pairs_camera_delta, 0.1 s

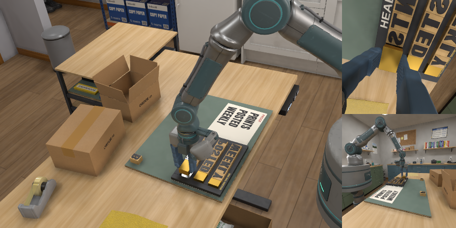R 67 176 1262, 10 78 62, 86 24 -45, 35. Base. Camera 982, -10 -78 -62

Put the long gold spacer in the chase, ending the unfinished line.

position x=+2 y=+5 z=+6 rotation rx=+0.0 ry=-0.1 rz=+0.1 grip=-10 | base forward=+0 left=+0 turn_left=+0.0
